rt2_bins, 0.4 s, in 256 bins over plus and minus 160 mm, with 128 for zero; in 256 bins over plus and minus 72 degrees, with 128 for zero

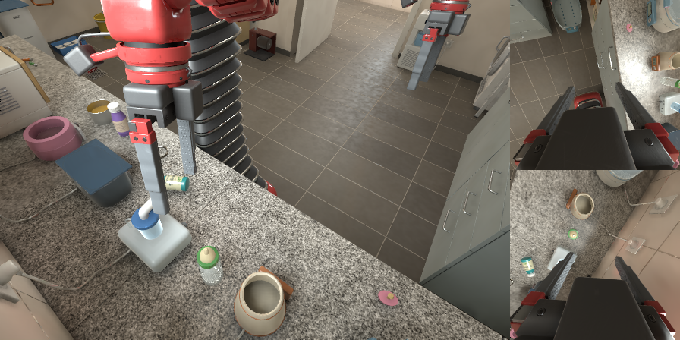R 495 -625 423, 17 -23 -96, 43 -86 28, 80. L 679 -65 395, 14 -18 -97, -13 -98 17, 80. Camera 705 -738 703, -38 53 -76, 79 61 3

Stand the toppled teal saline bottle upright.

0 112 65 118 103 123 124 10 128 128 128 128 128 128 1
